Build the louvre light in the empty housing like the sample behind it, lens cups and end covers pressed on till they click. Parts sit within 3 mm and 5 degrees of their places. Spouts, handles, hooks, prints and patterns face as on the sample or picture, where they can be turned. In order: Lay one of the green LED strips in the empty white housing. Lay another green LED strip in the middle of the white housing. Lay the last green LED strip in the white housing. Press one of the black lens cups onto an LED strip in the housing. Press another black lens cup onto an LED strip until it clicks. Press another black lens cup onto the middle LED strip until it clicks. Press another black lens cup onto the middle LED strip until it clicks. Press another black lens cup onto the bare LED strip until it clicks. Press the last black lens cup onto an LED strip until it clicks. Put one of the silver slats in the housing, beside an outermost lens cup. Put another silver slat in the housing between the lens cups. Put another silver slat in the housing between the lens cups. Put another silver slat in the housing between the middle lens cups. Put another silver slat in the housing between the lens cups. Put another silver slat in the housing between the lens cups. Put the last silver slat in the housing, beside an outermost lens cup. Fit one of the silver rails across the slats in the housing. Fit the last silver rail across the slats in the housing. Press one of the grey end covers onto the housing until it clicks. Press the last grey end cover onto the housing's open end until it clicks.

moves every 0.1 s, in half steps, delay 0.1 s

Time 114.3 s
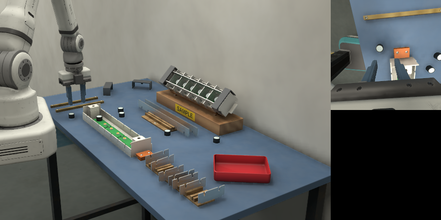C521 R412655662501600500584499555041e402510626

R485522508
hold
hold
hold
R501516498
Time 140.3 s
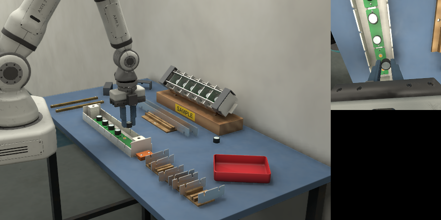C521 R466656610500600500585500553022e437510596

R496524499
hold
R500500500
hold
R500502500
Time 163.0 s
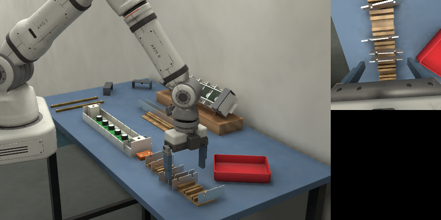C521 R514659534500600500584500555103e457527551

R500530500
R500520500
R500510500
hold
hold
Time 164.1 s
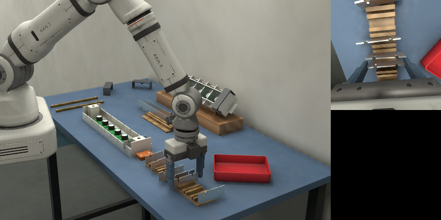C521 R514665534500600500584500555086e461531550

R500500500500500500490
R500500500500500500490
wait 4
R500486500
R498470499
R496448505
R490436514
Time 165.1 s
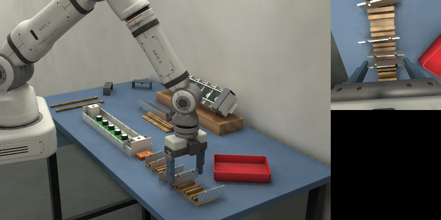C521 R514661534500600500584500555086e459529550

R473440542
R451456571
R442476589
R439492592
R438500594
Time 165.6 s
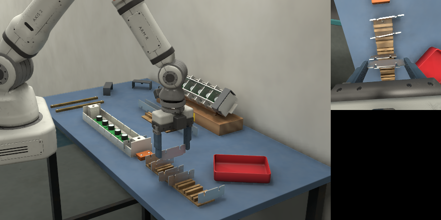C521 R503649550500600499584500555086e449517559

R438500594
R438498594
R438500594
R438500594
R438500594502500501500
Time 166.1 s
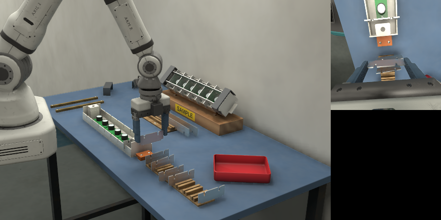C521 R487649575500600499584500555086e441510572

R438500594
R438504594
R442512589
R449522579
R465532552
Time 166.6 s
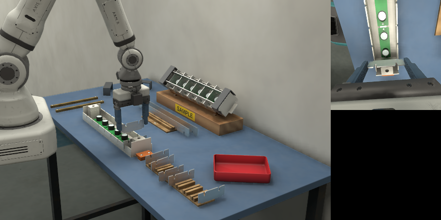C521 R470651599500600500584500555086e434507586

R484536524
R496524505
R500508500
R500500500
hold
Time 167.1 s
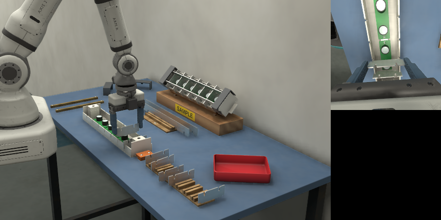C521 R467656603500600500584500555086e438510592

R500502500
R500510500
R500518500
R502520499
R501518498
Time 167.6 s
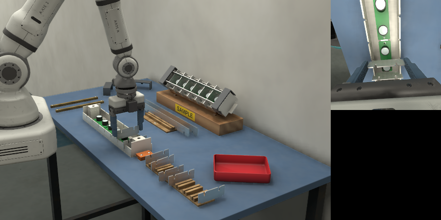C521 R467659604500600500584500555086e440511593

R498518499
R500516500
R500510500
R500504500
hold
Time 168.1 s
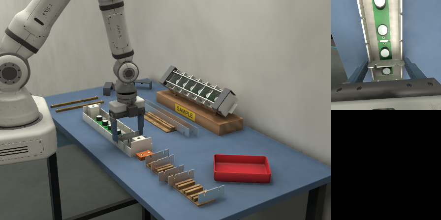C521 R467663603500600500584500555086e443514594

hold
R500502500501500498510
hold
hold
hold
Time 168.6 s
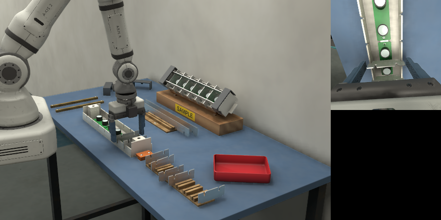C521 R467663603500600500584499555096e444515594

R500496500
R500480500
R503464497
R516454476
R532452449
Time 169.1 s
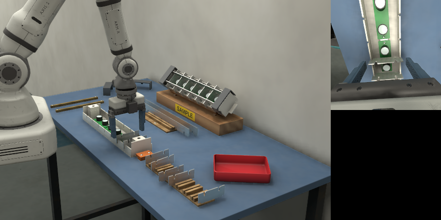C521 R468658603501600500584499555096e440512593

R547466427
R557482415499502502507
R561492410
R561496408
R561496408
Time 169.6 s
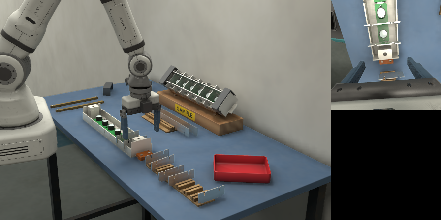C521 R481652582500600501584500554103e440509579

R561496410
R561496410
R559498407498502499500
R561498408
R561498410
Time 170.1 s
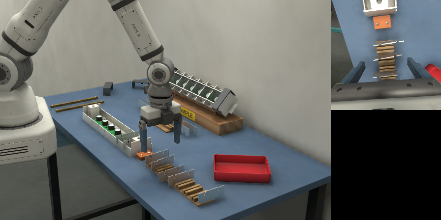C521 R498651558499600500585500553103e446514566

R557502415
R551510421
R538520444
R522524467
R508516486
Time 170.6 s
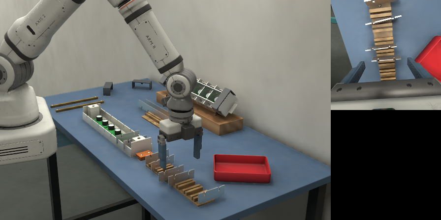C521 R510654539499600500585500553103e453522554

hold
hold
hold
R499514502
R499528504500502500500
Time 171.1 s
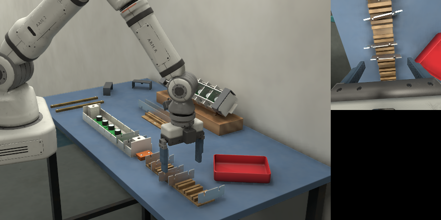C521 R511655538500600500585500553103e455524553

R499536502
R500536500
R500530500
R500520500
hold
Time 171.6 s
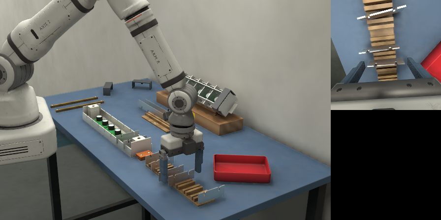C521 R511664538499600500585500553103e459529552

R500502500
R500500500501500498460
R500500500501500498460
R500498500500500500460
R500498500500500500460
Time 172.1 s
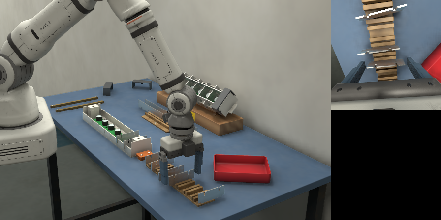C521 R511665538500600500585500553097e460529552

R500500500500500500460
R498500499500500500490
R500500500500500500490
R500500500500500500490
hold
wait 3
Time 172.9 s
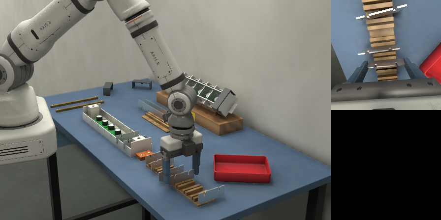C521 R511665538500600500585500553086e460529552

R500488500
R499472502
R497450503
R493438510
R474442536
R457454566
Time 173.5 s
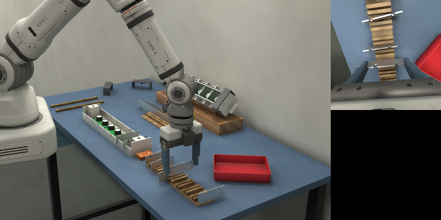C521 R510655539500600500585500552086e455523554

R445472586
R442488589500498500500
R440498588
R439500590
R439500592
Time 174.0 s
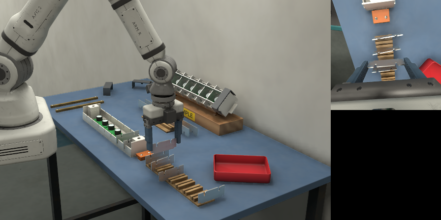C521 R497649560501600500585500553086e445513566

R439500590
R439500590502498501500
R439500590
R441500593
R441500593
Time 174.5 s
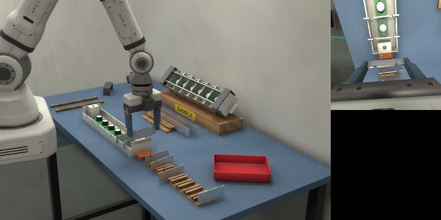C521 R480649584501600500584499554086e437508579

R439502590502498501500
R440504588
R445512586
R452522577
R469532549
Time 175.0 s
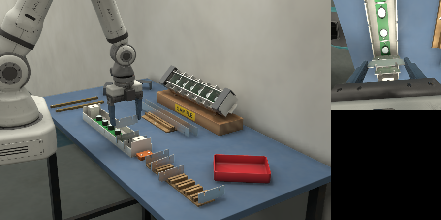C521 R465650607501600500584499555086e430506592

R485536521
R498524506
hold
hold
hold
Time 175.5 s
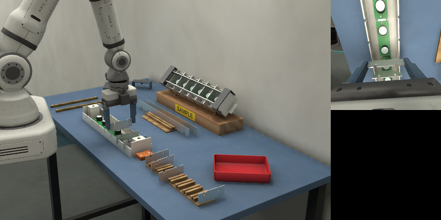C521 R460656614501600500584499555086e434509599

R501508498
R501516498
R501518498
R501514498
R500512500
